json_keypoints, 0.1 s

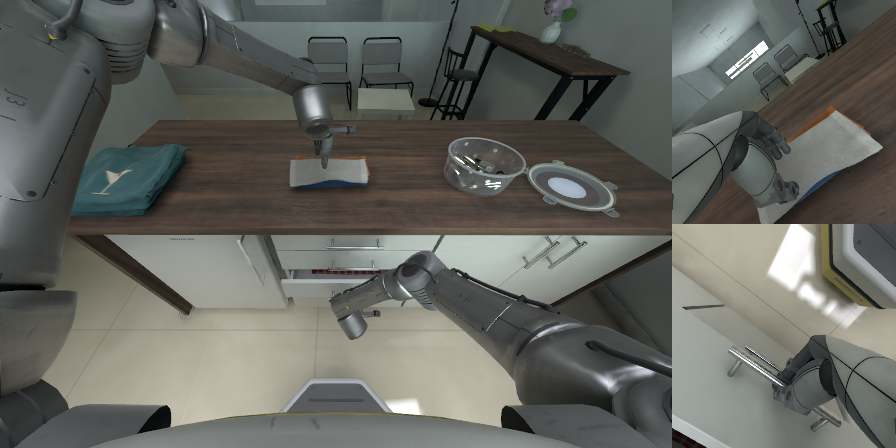R 529 -71 449, 95 0 -31, -31 0 -95, 0, tips 18 46 133, 25 56 136, 8 52 134, -11 57 131. L 764 34 978, 10 0 -100, -100 0 -10, 42, tips 14 -22 134, 25 -80 136, 7 -80 135, -11 -80 131. Base. Head 0 49. Camera 136 0 1379, 66 0 -75, 0 -100 0
{"right": {"points": [415.1, -71.4, 486.7, 532.2, -71.4, 458.5, 525.9, -71.4, 439.5], "thumb": [17.9, 46.0, 132.9], "index": [25.1, 56.4, 136.1], "middle": [8.3, 51.7, 134.3], "ring": [-11.5, 57.3, 130.6]}, "left": {"points": [752.4, 33.3, 1097.6, 733.2, 33.6, 975.2, 794.7, 33.7, 981.1], "thumb": [13.9, -21.8, 134.1], "index": [24.9, -79.6, 135.7], "middle": [6.5, -80.0, 135.3], "ring": [-11.5, -80.3, 131.4]}, "base": [0.0, 0.0, 0.000], "head": [0.001, 0.849]}

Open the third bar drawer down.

{"right": {"points": [400.1, -71.9, 487.0, 517.0, -71.6, 458.4, 510.7, -71.7, 439.4], "thumb": [22.3, 82.2, 112.5], "index": [19.2, 31.4, 123.4], "middle": [5.6, 42.7, 128.8], "ring": [-11.3, 54.1, 128.8]}, "left": {"points": [751.5, 33.3, 1097.9, 732.5, 33.8, 975.5, 793.8, 33.8, 981.5], "thumb": [14.1, -21.2, 134.7], "middle": [6.5, -79.9, 135.3], "ring": [-11.4, -79.9, 131.1]}, "base": [-0.1, 0.0, 0.000], "head": [0.002, 0.849]}
